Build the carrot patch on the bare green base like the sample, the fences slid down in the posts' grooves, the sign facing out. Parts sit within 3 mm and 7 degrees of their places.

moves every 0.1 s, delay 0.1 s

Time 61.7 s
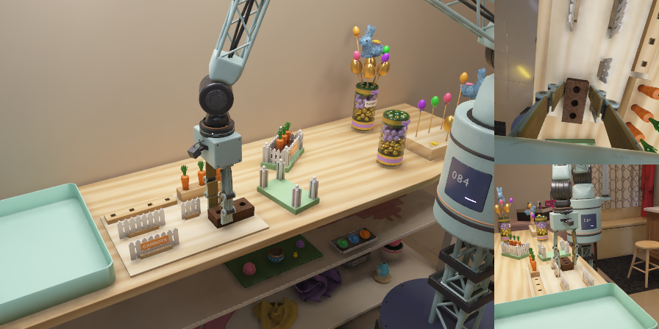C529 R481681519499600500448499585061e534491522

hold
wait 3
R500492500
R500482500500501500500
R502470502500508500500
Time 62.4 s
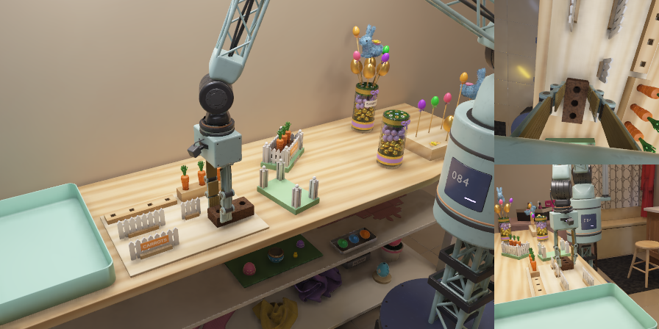C529 R481679519499600500448499585058e535490522

R505465504500515499500
R510465508500518499500
R514469513500519499500
R518477517500519499500
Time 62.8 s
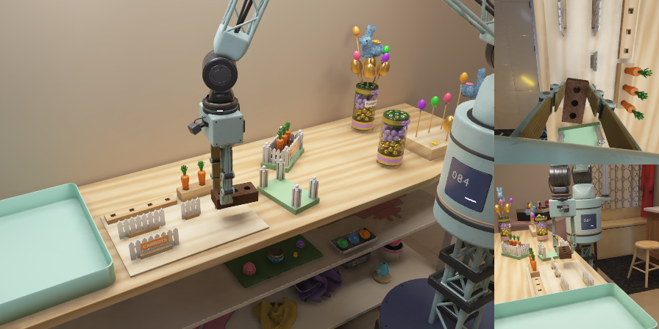C529 R484665521498600500467499594058e542479524

R521483520499519499500
R523489521500519499500
R523492521500520499500
R523496521500519498500
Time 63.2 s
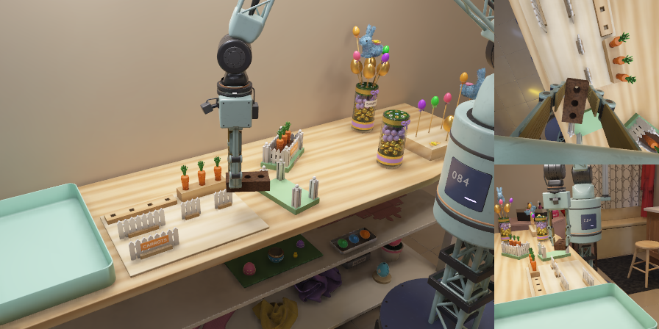C529 R493658529498600500495500600058e549470530

R523497521500519498500
R523497521501519499500
R523497521501519499500
R524497521500519499500
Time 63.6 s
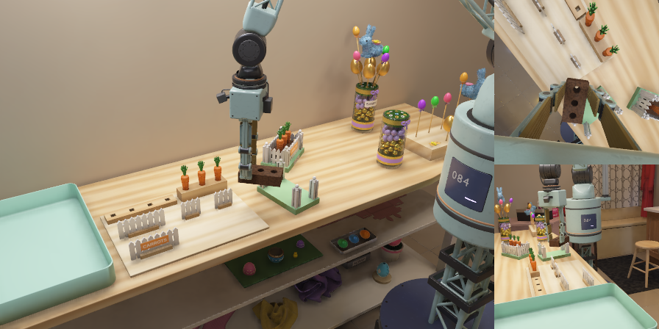C529 R502657538499600500524501597058e553466536

R524497522500520499500
R525497522500519499500
R524497522501519499500
R526498523501519499500
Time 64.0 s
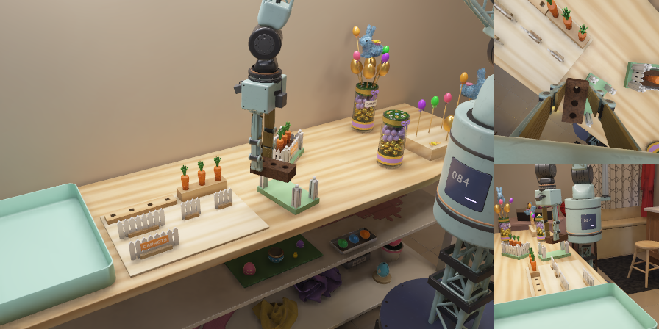C529 R513655548498600499550501586058e557462543

R526500524501519499500
R525506524500519499500
R523511521500518498500
R516515513500511498500
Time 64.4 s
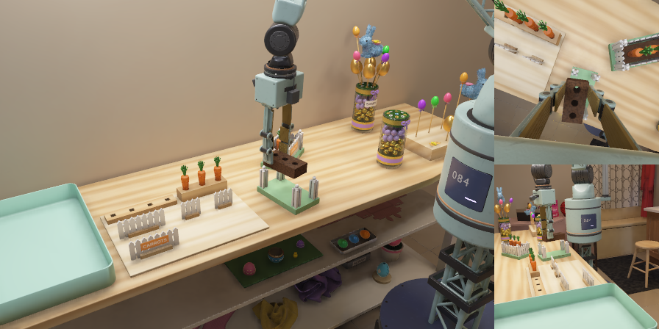C529 R523656558498600499573502569058e561459551

R506514505501504499500
R500509500
hold
R500500500
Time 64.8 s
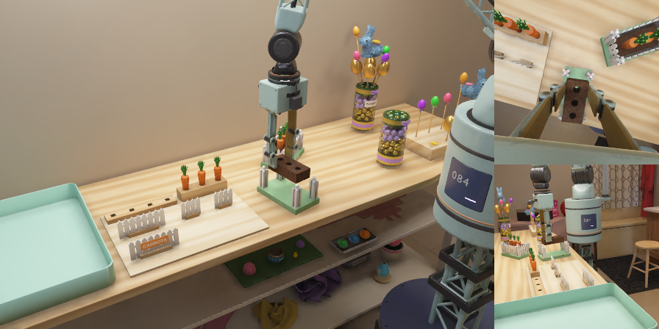C529 R526661560500600500577500563058e558463554

hold
R500501500
R500505500
R500511500
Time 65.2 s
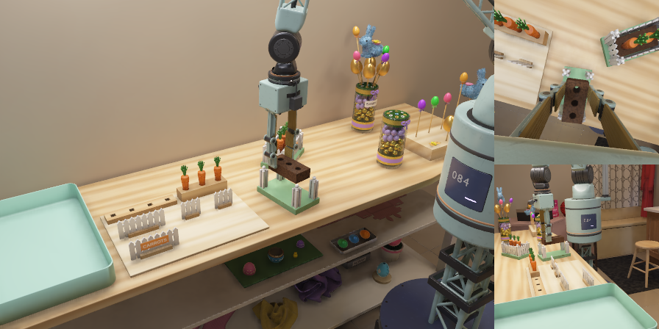C529 R526662560500600500577500564058e558463554

R500518500
R500524500
R500529500
R499530500
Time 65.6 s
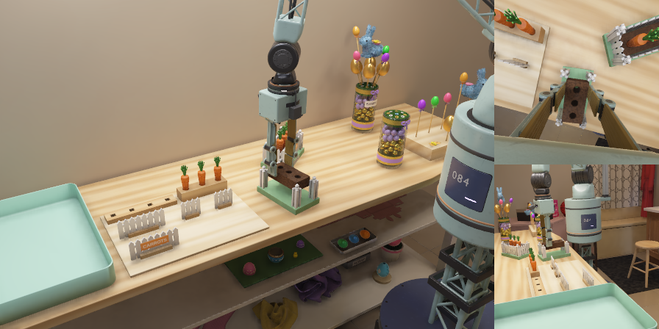C529 R526668560500600500577500564058e552469555

R500523499
R500513500
R500505500
hold
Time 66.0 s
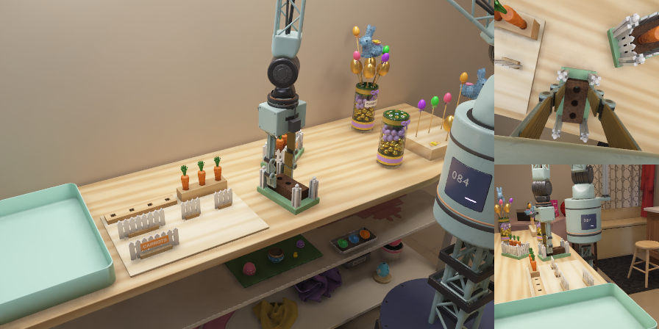C529 R526678560500600500577500564058e546477556

R500501500
hold
R500501500500501500511
hold
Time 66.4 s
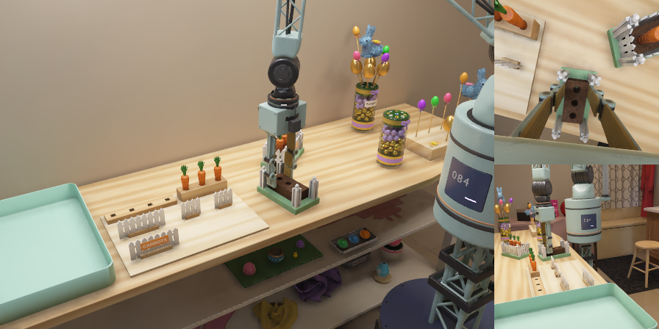C529 R526678560500600500577500564058e545477556

hold
hold
R500498500
R500492500
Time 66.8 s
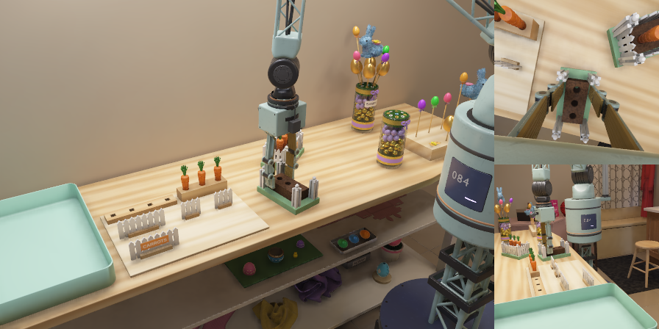C529 R526679560500600500578500563069e545478556

R500483499500499500500
R497468498500496500500
R493458494500491500460
R483459485500487500460
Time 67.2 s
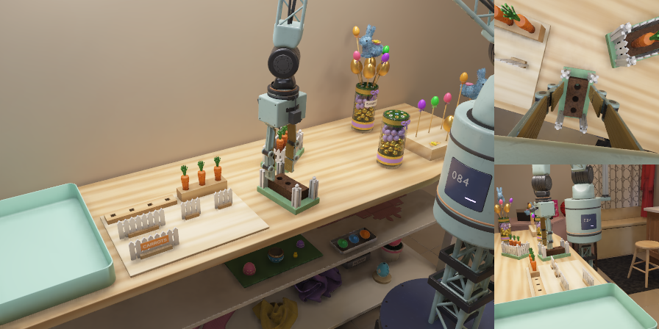C529 R525669559499600500575500566069e550472555

R472470475500485499460
R462485468500483499460
R459496464500482499468
R458503463499481500500
